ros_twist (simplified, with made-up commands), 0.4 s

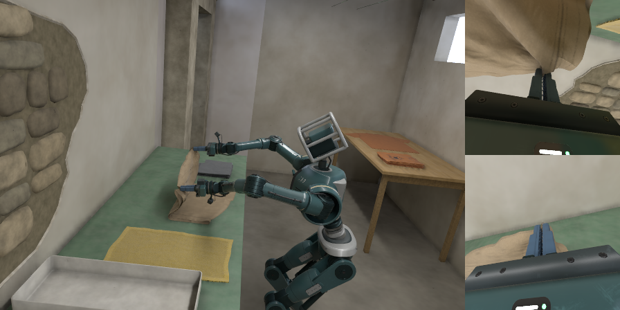R 710 -307 252, 99 4 -13, 3 -100 -1, 4. L 697 54 153, 99 3 -14, -3 100 0, 4. Base. Camera 376 1596 866, 6 -95 -31, -99 -9 10

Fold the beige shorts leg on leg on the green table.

right_twist: {linear: {x: -0.066, y: -0.001, z: -0.067}, angular: {x: 0.00, y: 0.00, z: 0.00}}
right_gripper: {position: 0.000}
left_twist: {linear: {x: -0.035, y: 0.001, z: -0.027}, angular: {x: 0.00, y: 0.00, z: 0.00}}
left_gripper: {position: 0.000}
cmd_vel: {linear: {x: 0.000, y: 0.000}, angular: {z: 0.000}}
